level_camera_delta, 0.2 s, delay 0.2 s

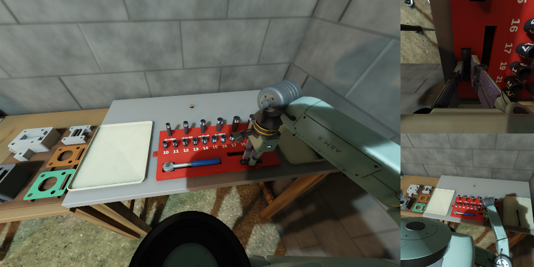R 179 427 282, 0 100 0, -13 0 99, 14. Base. Camera 460, 0 73 69, 100 0 0

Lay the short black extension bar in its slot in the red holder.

R500500500500500500513 B500500500
